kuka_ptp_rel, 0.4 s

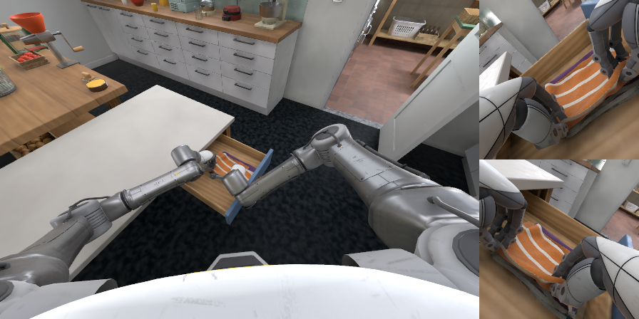R joints 63 26 -110 105 17 -82 148, 538 -5 710, 9 19 -98, 91 -42 1, 0, tips 18 45 133, 25 61 135, 6 61 135, -11 56 131. L joints 31 35 -58 99 29 -53 26, 611 108 711, 0 3 -100, -78 63 2, 0, tips 18 -46 132, 25 -61 135, 6 -61 135, -11 -57 132. Torso joints 725. Base. Camera 130 -6 1415, 60 -5 -80, -9 -100 0

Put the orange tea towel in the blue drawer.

R: PTP_REL {A1 -0.18, A2 -0.14, A3 0.01, A4 0.18, A5 -0.13, A6 -0.37, A7 0.09}
R: SET_thumb({thumb_x -1.0, thumb_y -11.1, thumb_z 5.0})
R: SET_index({index_x 1.0, index_y 5.6, index_z 2.4})
R: SET_middle({middle_x 0.2, middle_y 3.7, middle_z 2.0})
R: SET_ring({ring_x 0.0, ring_y 3.1, ring_z 0.0})
L: PTP_REL {A1 -0.31, A2 0.09, A3 0.01, A4 0.28, A5 -0.26, A6 -0.02, A7 0.09}
L: SET_thumb({thumb_x -0.9, thumb_y 9.6, thumb_z 4.8})
L: SET_index({index_x 0.5, index_y -5.2, index_z 3.0})
L: SET_middle({middle_x 0.1, middle_y -2.6, middle_z 2.1})
L: SET_ring({ring_x 0.0, ring_y -2.3, ring_z 0.0})
